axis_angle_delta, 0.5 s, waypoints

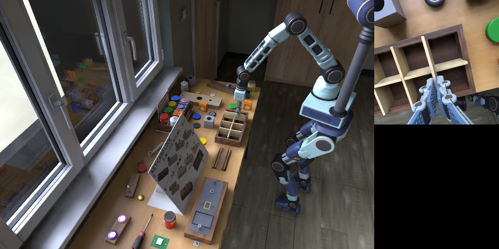R 424 270 93, 1 1 -100, 30 -95 0, 4. Base. Camera -166 1540 1214, 46 -59 -66, -80 -59 -3

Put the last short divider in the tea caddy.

position: -0.2 -0.1 -0.1; rotation: 0.90 -0.34 0.27 0.2; gripper: 0.0
base: 0.0 0.0 0.0
